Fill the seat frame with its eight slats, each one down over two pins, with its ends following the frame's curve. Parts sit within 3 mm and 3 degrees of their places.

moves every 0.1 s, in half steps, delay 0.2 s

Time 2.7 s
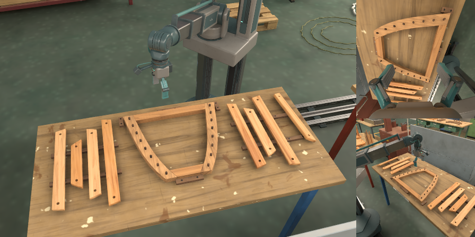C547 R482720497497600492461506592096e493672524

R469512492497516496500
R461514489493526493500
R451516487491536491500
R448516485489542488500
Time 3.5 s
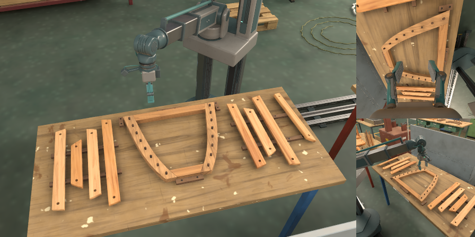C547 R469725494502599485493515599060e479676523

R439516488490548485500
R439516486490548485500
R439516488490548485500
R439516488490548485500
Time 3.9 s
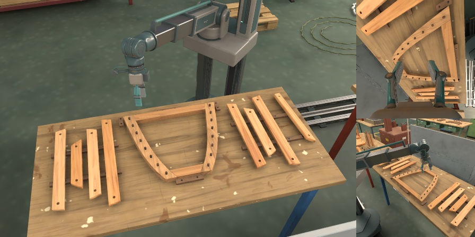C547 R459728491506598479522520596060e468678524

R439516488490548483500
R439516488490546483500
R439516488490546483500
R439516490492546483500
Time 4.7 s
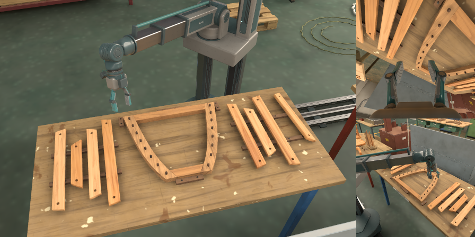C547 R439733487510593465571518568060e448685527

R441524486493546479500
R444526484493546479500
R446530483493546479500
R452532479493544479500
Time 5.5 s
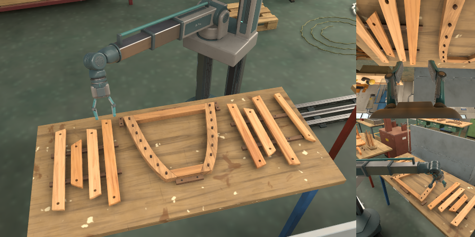C547 R422742481511587452597502525060e433696527

R495518489
R499510494500502500500
hold
hold
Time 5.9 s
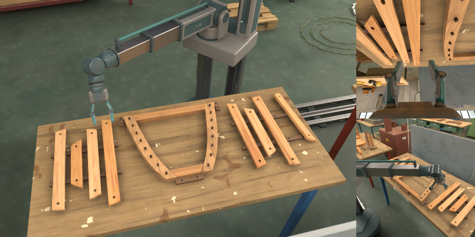C547 R421746479511586451598500520060e432700526

R500500500
hold
R501508496
R502524486
R506550471
R508578455
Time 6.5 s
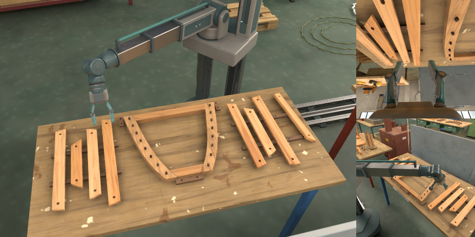C547 R421747479510586451598500520060e432701525

R511596445
R512598443
R510586453
R509562465
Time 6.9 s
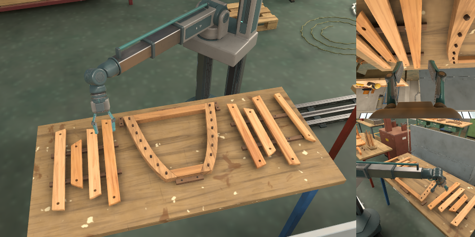C547 R423759472510586451598500520060e433713518

R505538478
hold
R501508496
hold
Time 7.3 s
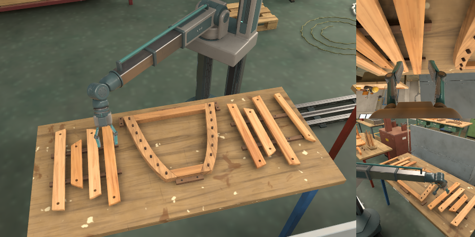C547 R424769466510586451598500520060e434720514

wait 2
R500500500500500500460
R500500500500500500460
R500500500500500500460
hold
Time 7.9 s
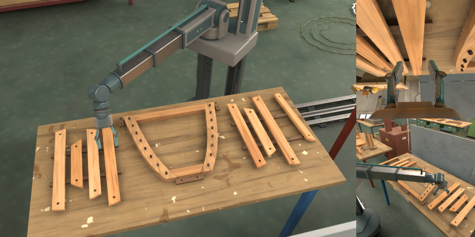C547 R424770466510586451598500520060e434720514

R500500500500500500460
R500500500500500500460
hold
hold
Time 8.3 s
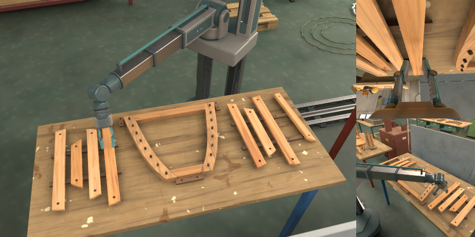C547 R424770466510586451598500520012e434720514

hold
hold
R500490500
R502474502
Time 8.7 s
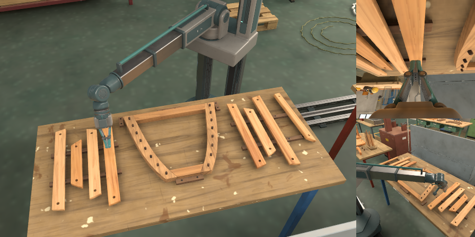C547 R424770466510586451598500520000e434720514

R511452510500506500500
R523432523500518500500
R539428540500530500500
R553438554500538500500
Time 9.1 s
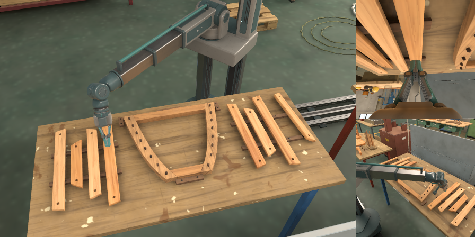C547 R425765467509586450598500518000e436715515

R562458563500544500500
R566474565500548500500
R567484570500548500500
R569490570500548500500
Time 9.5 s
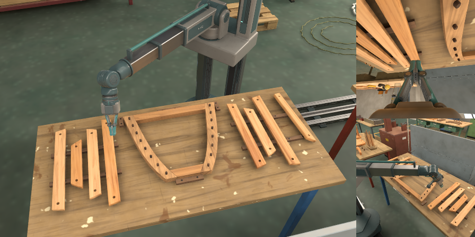C547 R435755477497586450600500493000e451707525

R569492572500548500500
R569492570500548500500
R571494570500548500500
R569496572500548500500
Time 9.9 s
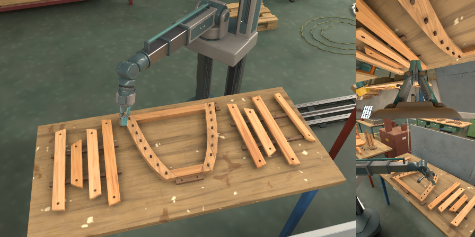C547 R444754487485586452595500470000e469706536

R571498572500548500500
R569500572500548500500
R571500572500550500500
R571500572500550500500
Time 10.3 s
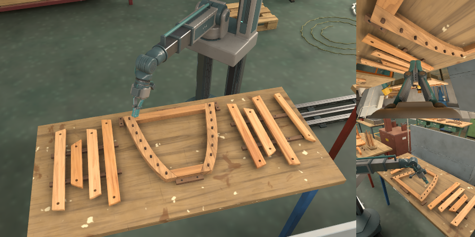C547 R457753500471586459582500442000e486706545

R571500572500550500500
R569500572500548500500
R571502572500548500500
R571502572500548500500
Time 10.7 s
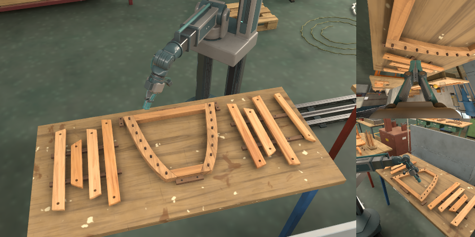C547 R469753512461586468563500422000e502706553

R571506572500548498500
R571508572500548498500
R565516569500546498500
R560528563502540500500
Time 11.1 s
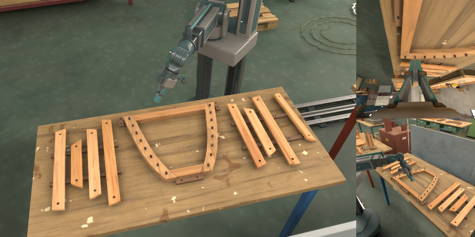C547 R479753522454586478542500409000e515707559

R546538547502530500500
R529540528
R512532514500508500500
hold
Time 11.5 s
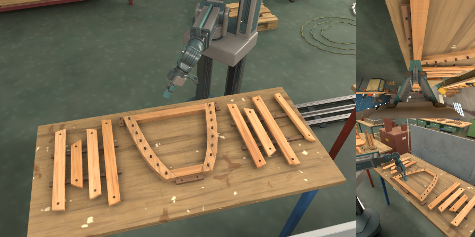C547 R489759533451586489521500402000e523711563

R502508502
hold
hold
R491502491500498498540
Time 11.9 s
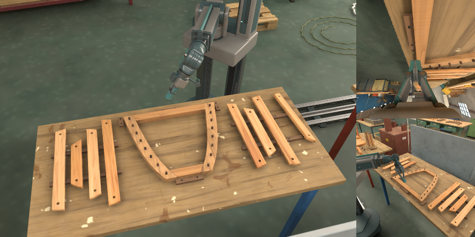C547 R489761533451586490520500402000e524713563

R482504481503494496540
R468504465507486495540
R456506454511476491540
R445506442514466488540
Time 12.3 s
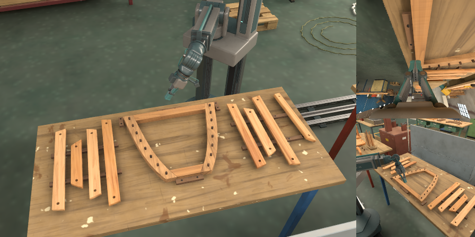C547 R487762531452587490523501403007e521713561

R438506437514458486540
R432504432512454483528
R431504430510452483500
R431504430510452485500
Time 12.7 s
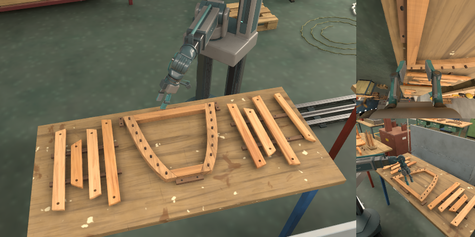C547 R478762521461591487543506410060e508712552

R430504432508452487500
R430502432506450487500
R430502432502450486500
R428500432500450488500
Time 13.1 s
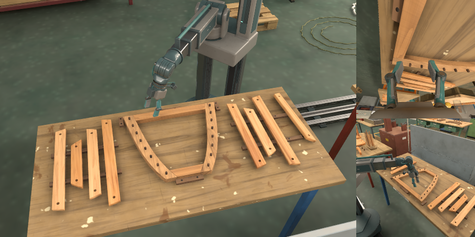C547 R466763509473595483567505426060e492711542

R428502432497450490500
R428502432495448491500
R428502432493448493500
R428502432491448495500
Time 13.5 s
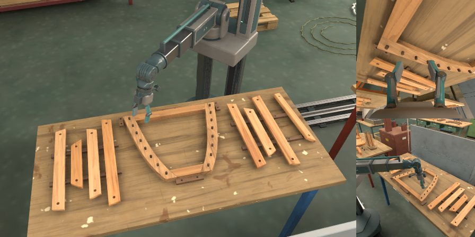C547 R453763497487596476587499451060e476710533

R428502432488450496500
R428502432486450498500
R428504432484450500500
R430506432482452502500
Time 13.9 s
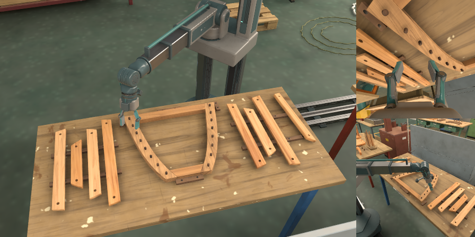C547 R442764485498595468597495478060e459711525

R433510430479452503500
R435514431477454505500
R439520431477456505500
R448526434479464507500
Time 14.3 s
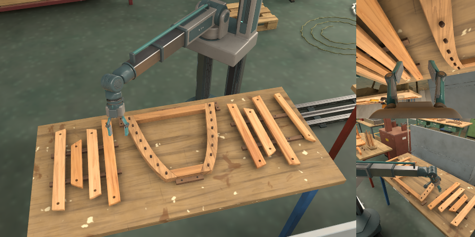C547 R431766474507590458600495506060e444714519

R459530442483472506500
R476530456489482505500
R488526470494490503500
R496516483
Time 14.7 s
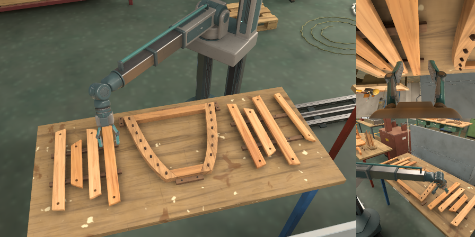C547 R424770465511587451598499521060e434720513

hold
hold
hold
hold
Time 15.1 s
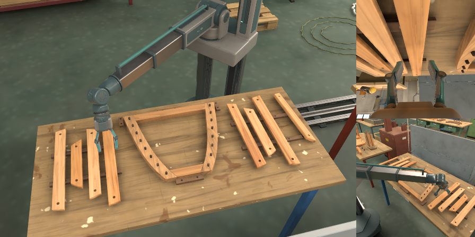C547 R424772463511586450597500522060e433722511

R501512494
R502524486
R503538478
R505546475
R505542476
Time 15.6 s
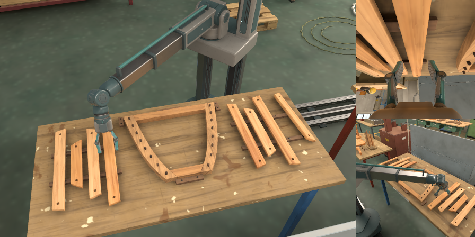C547 R424775462511586450597500522060e434725510

R504532482
R501518490
hold
hold
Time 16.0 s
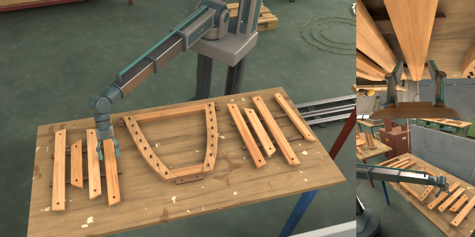C547 R425781458511586450597500522060e434730507

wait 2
R500500500500500500460
R500500500500500500460
R500500500500500500460
hold
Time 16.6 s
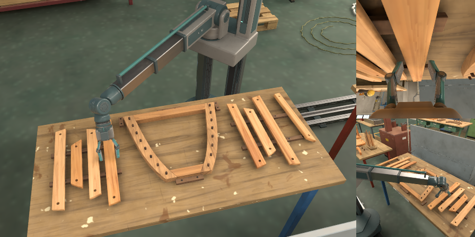C547 R425781458511586450597500522060e434730506

R500500500500500500460
R500500500500500500490
R500500500500500500490
R500500500500500500490
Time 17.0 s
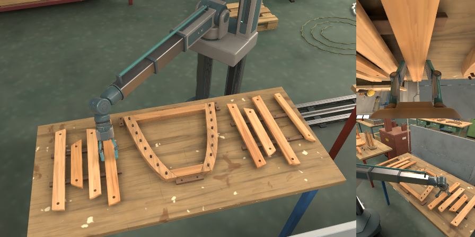C547 R425781458511586450597500522046e434730506

R500490500
R502474500
R511452510500506500500
R523432523500518500500
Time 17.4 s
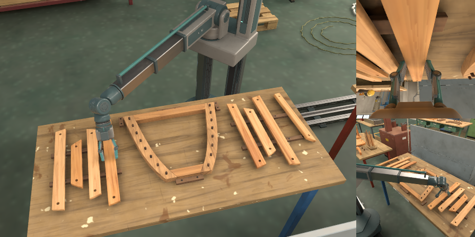C547 R425780458511586450597500522046e434729506

R539426542500530500500
R551438555500540500500
R562456565500544500500
R566472567500546500500
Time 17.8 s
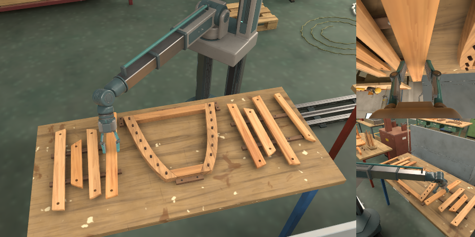C547 R430769464504586450600500508046e443720513

R567482572500548500500
R567486572498548500500
R569490574500548500500
R569492574500546500500
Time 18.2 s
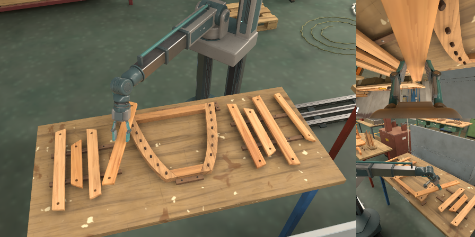C547 R441766475490586450598500481046e460717524

R569494572500546500500
R569494572500548500500
R569496574500548500500
R569496574500548500500
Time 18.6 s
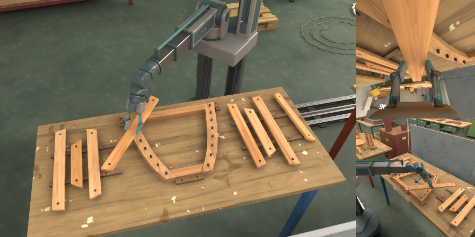C547 R452765487477586455590500456046e478716535

R569498574500548500500
R569498574500548500500
R569500574500548500500
R571500574500546500500
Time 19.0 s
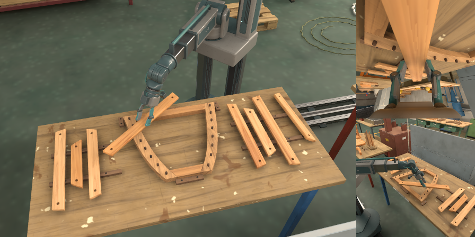C547 R463764499465586463574500433046e494716543

R569502574500546498500
R569502574500548498500
R569504574500548500500
R569506574500548500500
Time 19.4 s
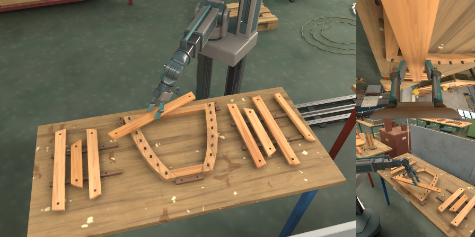C547 R475765511457586473553500415046e508716550

R565516571500544500500
R560528563500538500500
R546536549500528500500
R528538530500518500500
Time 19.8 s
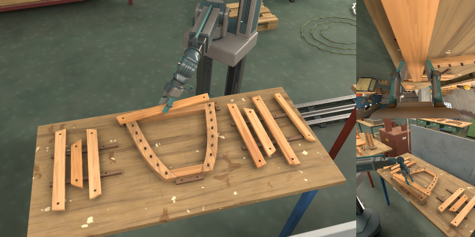C547 R487768524451586486528500404046e520718556

R514530514
hold
hold
hold
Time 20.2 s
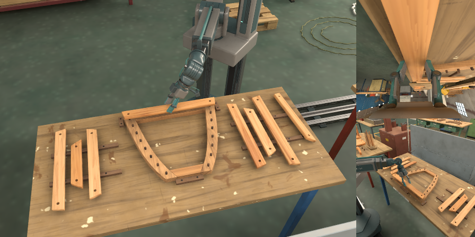C547 R489772527450586489522500402046e524722558

hold
R500500500
R500504500
R502508500
R502510500
R502510500
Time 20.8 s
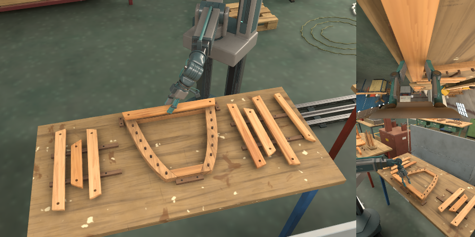C547 R489773527450586489522500402046e524723558

R500510500
R500512500
R500512500
R500512502
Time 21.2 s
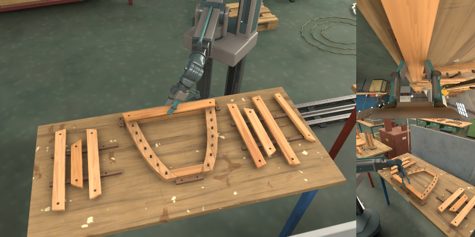C547 R489775527450586489522500403046e524724558

R500512502
R500510500500500498500
R502506500
hold
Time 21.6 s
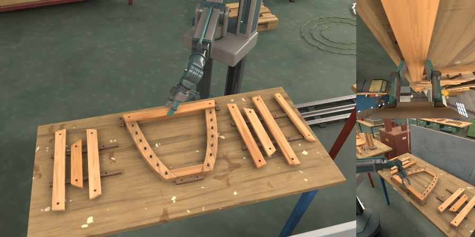C547 R489777527451586489522500403046e524726558

hold
R500502500
hold
hold
R500500500
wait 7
R500500500500500500515
hold
hold
hold
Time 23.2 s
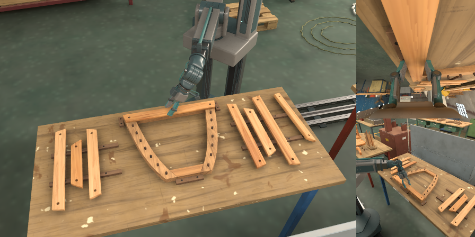C547 R489777527451586489522500403046e524726558

hold
hold
R502496498
R509484495500498500500
R522470489500494500500
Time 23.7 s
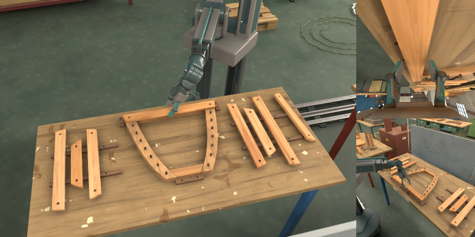C547 R490777527451586489522500403061e524726558

R554464477500482500500
R585464465500468500500
R611472456500458500500
R623480456500452498500
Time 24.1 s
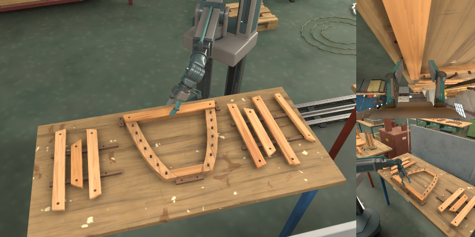C547 R497772524452586485530500405061e529722557

R631490459500450498500
R632494463500448498500
R634496466500448498500
R634498468500448498500
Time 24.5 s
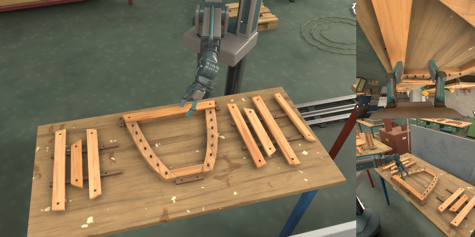C547 R517770517458587473555501417061e543720558

R635498470502448498500
R635498474502448498500
R636500476500448498500
R636500478500448498500
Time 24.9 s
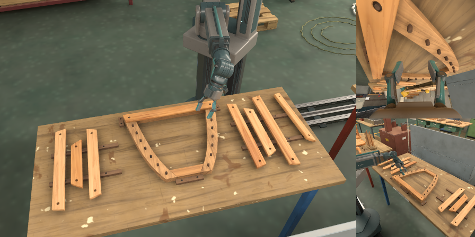C547 R537769513466587464575501433061e556719558

R636500478500448498500
R636500480500448498500
R636502482500448498500
R637502484502448498500
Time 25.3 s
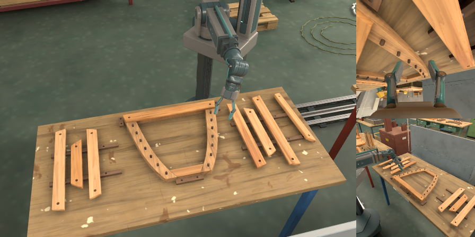C547 R559769509479587456591501458061e568719559

R637502486502448498500
R637502488502448498500
R636504492500448498500
R636506494500450498500
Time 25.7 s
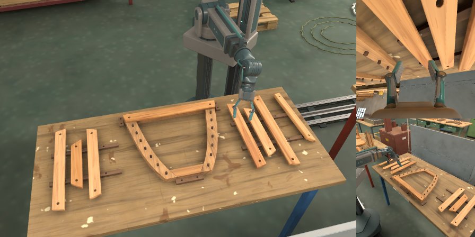C547 R582769507492588453599501486061e580719557

R629506499500454498500
R615506501500462498500
R588506504500474498500
R562504504
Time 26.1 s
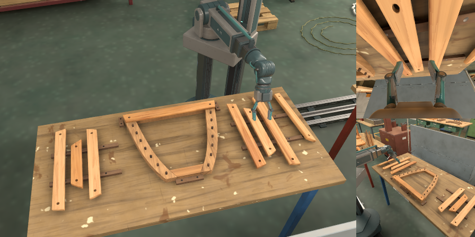C547 R606770506507588453599500516061e592720556

hold
R516502502
hold
hold
